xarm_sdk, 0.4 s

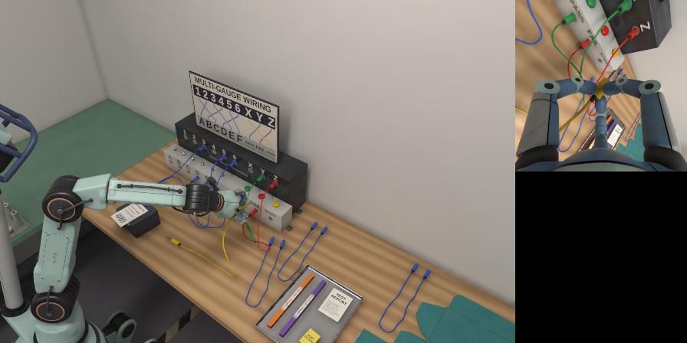R 541 -291 194, 71 -1 -71, 35 -87 36, 13, tips 0 -15 132, 10 5 132, -14 8 132. Base. Camera -168 -976 1186, 58 50 -65, 64 -77 -3
arm.set_servo_cartesian([541.4, -291.2, 194.4, 153.1, -37.6, 39.1])
arm.set_gripper_position(75)
arm.move_thumb(0.0, -15.4, 132.0)
arm.move_index(10.5, 5.3, 131.9)
arm.move_middle(-13.8, 7.5, 132.2)
base.move(0.0, 0.0, 0.0)

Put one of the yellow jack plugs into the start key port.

arm.set_servo_cartesian([587.8, -283.5, 104.6, 155.7, -35.0, 37.6])
arm.set_gripper_position(2)
arm.move_thumb(-0.5, -6.0, 125.6)
arm.move_index(10.0, 5.1, 132.2)
arm.move_middle(-2.6, -4.6, 120.8)
